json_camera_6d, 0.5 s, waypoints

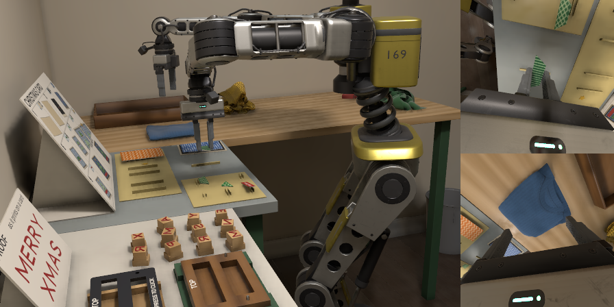R -213 -218 1647, 5 95 30, 19 -30 93, 110. L -68 -22 1296, 7 98 21, -98 11 -17, 21. Base. Camera 419, -5 -95 -30
{"right": {"position": [-0.213, -0.218, 1.647], "rotation": [-0.981, -0.005, 0.193, 0.186, -0.302, 0.935], "gripper": 0.110}, "left": {"position": [-0.068, -0.022, 1.296], "rotation": [0.186, 0.192, -0.964, -0.980, 0.105, -0.168], "gripper": 0.021}, "base": [0.000, 0.000, 0.000]}

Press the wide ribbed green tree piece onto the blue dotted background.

{"right": {"position": [-0.213, -0.219, 1.647], "rotation": [-0.981, -0.005, 0.193, 0.186, -0.301, 0.935], "gripper": 0.110}, "left": {"position": [-0.069, -0.056, 1.433], "rotation": [0.192, 0.263, -0.945, -0.980, 0.108, -0.169], "gripper": 0.015}, "base": [0.000, 0.000, 0.000]}
